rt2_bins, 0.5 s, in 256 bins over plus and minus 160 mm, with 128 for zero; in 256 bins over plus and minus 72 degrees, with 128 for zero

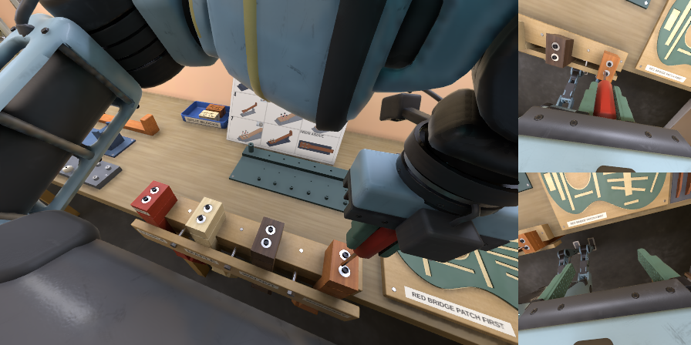R 291 -365 303, 0 0 -100, 0 -100 0, 110. L 320 -70 218, 0 1 -100, 8 -100 -1, 26. Base. Head 20 48. Camera 189 27 447, 63 23 -74, 34 -94 0

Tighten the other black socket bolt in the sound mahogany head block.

0 128 128 128 128 128 128 0 129 126 128 128 127 226 255 128 128 128 128 128
